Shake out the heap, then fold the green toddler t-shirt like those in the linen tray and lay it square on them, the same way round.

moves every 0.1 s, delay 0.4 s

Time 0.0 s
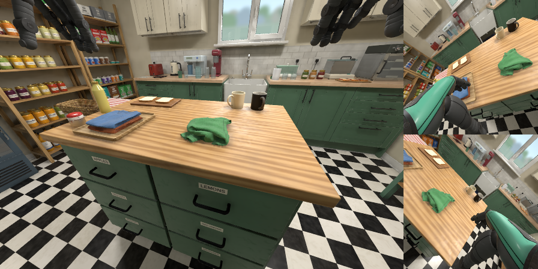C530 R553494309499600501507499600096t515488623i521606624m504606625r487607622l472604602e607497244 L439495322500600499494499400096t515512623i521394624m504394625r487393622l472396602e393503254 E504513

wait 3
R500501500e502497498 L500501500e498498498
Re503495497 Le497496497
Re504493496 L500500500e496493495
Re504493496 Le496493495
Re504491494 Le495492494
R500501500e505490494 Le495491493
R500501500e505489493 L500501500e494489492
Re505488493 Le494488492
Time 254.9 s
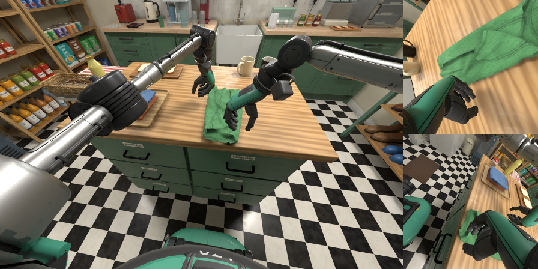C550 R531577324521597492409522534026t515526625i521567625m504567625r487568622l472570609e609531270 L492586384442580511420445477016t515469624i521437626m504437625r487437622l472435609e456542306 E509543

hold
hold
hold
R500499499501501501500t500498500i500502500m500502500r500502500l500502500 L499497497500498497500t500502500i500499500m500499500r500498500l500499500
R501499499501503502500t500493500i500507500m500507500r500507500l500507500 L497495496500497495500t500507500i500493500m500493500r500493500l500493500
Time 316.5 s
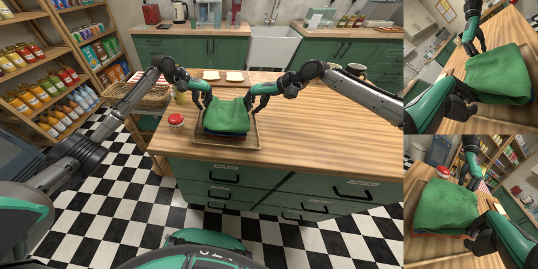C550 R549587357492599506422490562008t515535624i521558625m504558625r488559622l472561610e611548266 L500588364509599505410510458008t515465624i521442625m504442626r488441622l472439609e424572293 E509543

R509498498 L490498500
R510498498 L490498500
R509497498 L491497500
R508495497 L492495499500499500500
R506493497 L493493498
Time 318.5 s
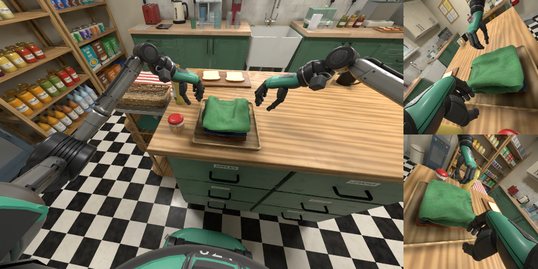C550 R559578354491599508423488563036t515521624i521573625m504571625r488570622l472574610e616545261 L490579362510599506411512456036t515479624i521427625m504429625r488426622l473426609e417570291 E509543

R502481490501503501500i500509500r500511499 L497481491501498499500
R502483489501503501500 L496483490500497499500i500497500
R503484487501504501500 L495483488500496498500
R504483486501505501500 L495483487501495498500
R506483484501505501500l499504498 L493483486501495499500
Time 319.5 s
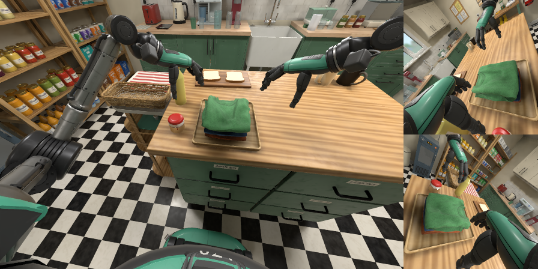C550 R563560342489599513433483572090t515494624i521600626m504599625r488600621l473597606e623539250 L486560351514599509418517445090t515506625i521401626m504401626r487400622l473404606e411566289 E509543

R510490479500505501500 L489490481500496499500
R510490480500504501500 L489490482500496499500
R510492481500504501500 L488492483500496499500
R509493481501504501500 L489493484500496499500
R508495482501503500500 L490495485500497500500
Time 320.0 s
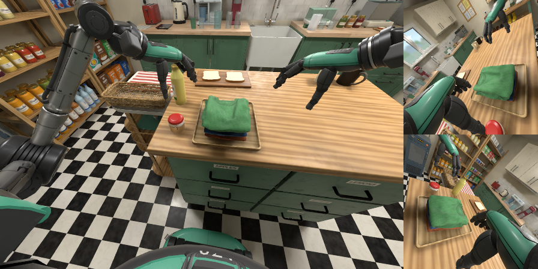C550 R568553332489598515440481578090t515494624i521600626m504599625r488600621l473597606e627536238 L480553342515598513423519439090t515506625i521401626m504401626r487400622l473404606e404565285 E509543

R508496484500503500500 L491496486500497500500
R507497486 L492497488
R506498489500502501500 L494498490500498500500
R504499494 L496498494
R501499498
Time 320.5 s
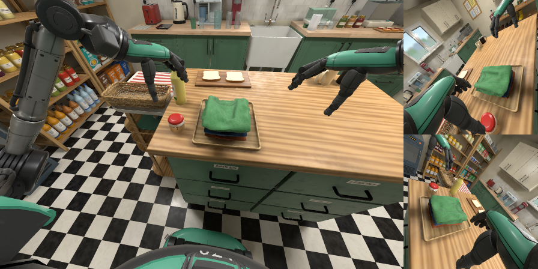C550 R572551324489598517445479581090t515494624i521600626m504599625r488600621l473597606e630533226 L476551335515598514427520434090t515506625i521401626m504401626r487400622l473404606e398565280 E509543

hold
hold
hold
hold
hold
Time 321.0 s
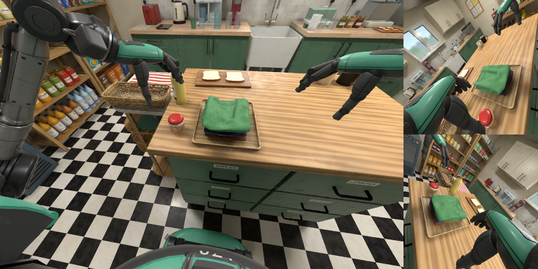C550 R573550321488598517446479582090t515494624i521600626m504599625r488600621l473597606e630532222 L474550332515598514429520433090t515506625i521401626m504401626r487400622l473403606e396564278 E509543

hold
hold
hold
hold
hold
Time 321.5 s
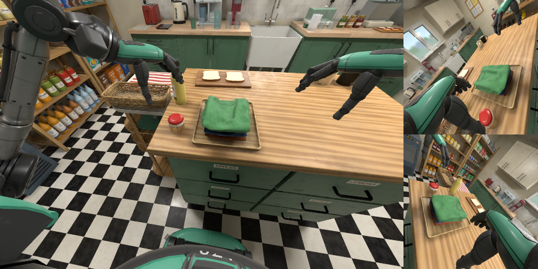C550 R573550321488598517446479582090t515494624i521600626m504599625r488600621l473597606e630532222 L474550332515598514428520433090t515506625i521401626m504401626r487400622l473403606e396564278 E509543

hold
hold
hold
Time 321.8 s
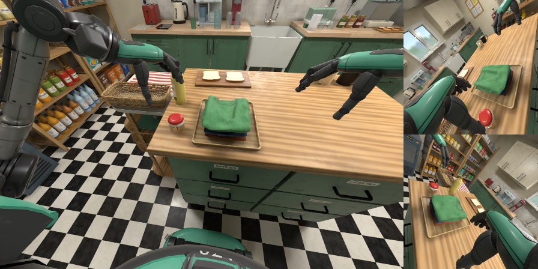C550 R573550321488598517446479582090t515494624i521600626m504599625r488600621l473597606e630532222 L474550332515598514428520433090t515506625i521401626m504401626r487400622l473403606e396564278 E509543

L500500500
done
